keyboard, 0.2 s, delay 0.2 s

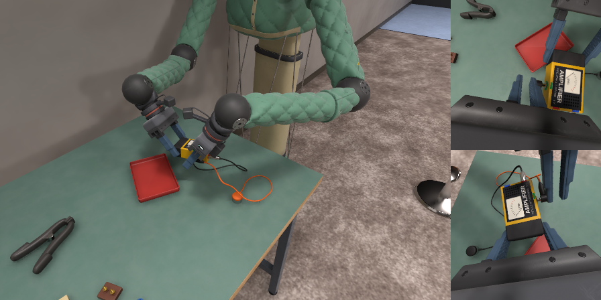R -141 532 674, 54 79 -29, -31 -13 -94, 65. L -102 518 586, -57 82 4, 33 19 92, 16. Camera 662, 0 63 78, 100 0 0

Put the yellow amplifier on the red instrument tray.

R> x10 L> d1 z2
